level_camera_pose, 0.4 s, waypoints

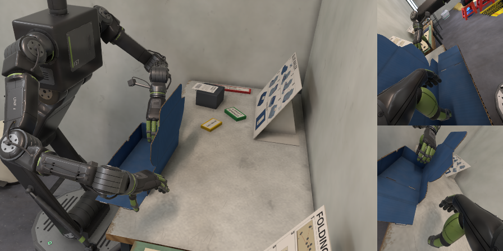R -98 756 819, 15 97 16, 61 -23 76, 78, tips 15 0 124, 21 93 125, 4 93 125, -12 94 122, -28 95 107. L -111 737 1151, -1 100 -3, 1 3 100, 72, tips 15 -3 125, 21 -90 125, 4 -90 125, -12 -91 122, -28 -92 108. Base. Camera 1614, 2 52 86, 100 -4 0
R475689455515597516561477576078t500500500i500500500m500500500r500500500l500500500 L472684538499600497501503600072t500500500i500500500m500500500r500500500l500500500 B500500500

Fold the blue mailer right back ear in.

R475689455516597516561478576078l500500499 L472696535500600504497496600072
